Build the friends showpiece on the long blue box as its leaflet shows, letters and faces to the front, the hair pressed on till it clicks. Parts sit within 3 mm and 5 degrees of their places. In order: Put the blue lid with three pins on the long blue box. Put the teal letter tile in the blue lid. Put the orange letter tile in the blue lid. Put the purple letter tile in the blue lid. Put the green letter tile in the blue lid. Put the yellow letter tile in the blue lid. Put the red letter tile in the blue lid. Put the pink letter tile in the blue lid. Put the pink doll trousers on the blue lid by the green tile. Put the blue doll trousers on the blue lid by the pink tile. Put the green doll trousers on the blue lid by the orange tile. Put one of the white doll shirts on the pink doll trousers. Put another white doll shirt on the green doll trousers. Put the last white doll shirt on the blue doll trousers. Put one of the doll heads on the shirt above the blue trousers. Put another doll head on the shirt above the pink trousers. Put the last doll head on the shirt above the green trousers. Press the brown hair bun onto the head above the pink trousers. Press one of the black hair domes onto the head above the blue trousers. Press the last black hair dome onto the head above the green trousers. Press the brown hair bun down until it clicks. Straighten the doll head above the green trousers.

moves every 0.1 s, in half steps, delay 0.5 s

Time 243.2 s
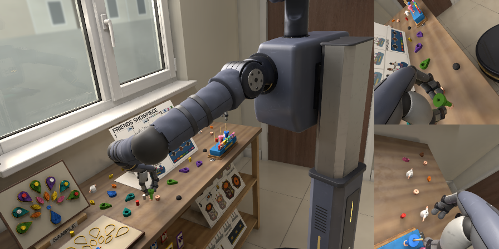C522 R538640619499600492484507598044t515517624i524576625m506576625r490540566l478539560e621582609 L453659491502599486452488413018t515469624i524435625m506437625r490458556l478458551e474579415

R502522530500434500500 L548450601488432499500t501489497i499506498
R505526524502434502500 L555456599492432504500i499507498m499505498
R507530518502434504500 L559462595496432506500
R509536513502434506500 L567468594499434510500
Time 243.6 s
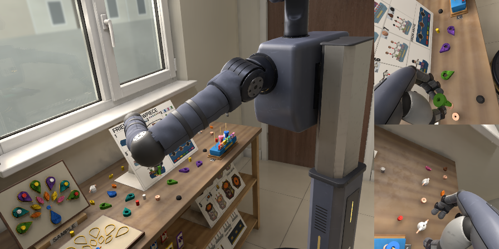C522 R537641630506599488442513580044t515517624i524576625m506576625r490540566l478539560e628577611 L460646513514594469494469405018t515469624i524436625m506437625r489457556l478458551e470587427

R510544509504434508500 L575474592501434512500
R506552506503436510500 L581480591501436516500
R504560506503438512500 L587486589501438518500e537522632
R502558504501448512500 L588494583503442520500e529494630
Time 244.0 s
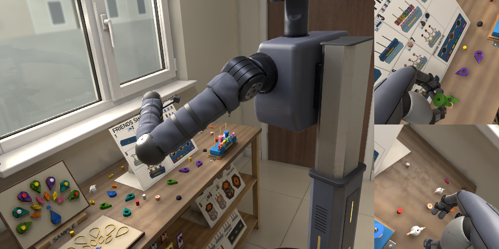C522 R538646637511599493411513544044t515517624i524576625m506576625r490540566l478539560e630576611 L471635534528592472541462417017t515469624i524436625m506437625r489457556l478458551e468597446

R500546502501462510500 L584500575503446522500e523470623
R496532500502474508500 L582502569503450522500e515432627
R498516500 L584504567501450522500e514392637
L581506565501448522500e538378642
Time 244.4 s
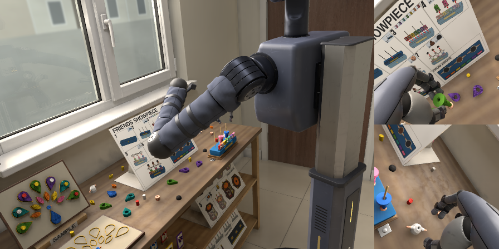C522 R539656639507600499400507498044t515517624i524576625m506576625r490540566l478539560e629583609 L487630555529595487578469446017t515469624i524436625m506437624r489457556l478458551e473605470

L577508560501448522500e569392632
L573508554501452522500e592418613
L550518537499466516500e578460572
L525532517500484508500e546498531
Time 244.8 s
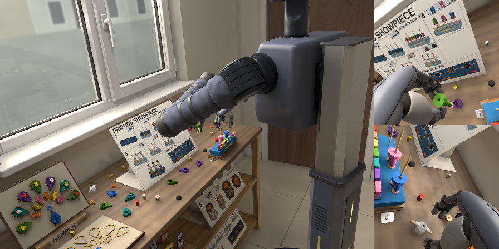C522 R539665639500600500404500473044t515517624i524576625m506576625r490540566l478539560e622591606 L504630571516599497597484480017t515469624i524436625m505438624r489457556l478458551e478599498

L506530504
Lt501491498m501503499r500499500
Lt501493499i499505499m501502500
hold
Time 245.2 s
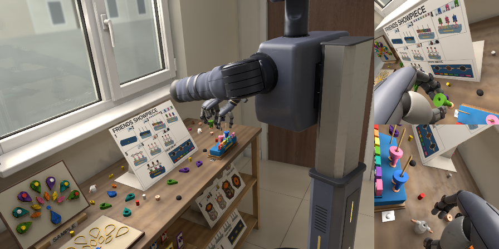C522 R539665640500600500404500473044t515517624i524576625m506576625r490540566l478539560e622591606 L520632584499600500599501515017t515469624i524436625m505438624r489457556l478458551e491577526

L502500500500498500500
hold
L500502498t501494498m500502499
L502508496502502500500t501495498i500504499m500501499r500500501l501500501
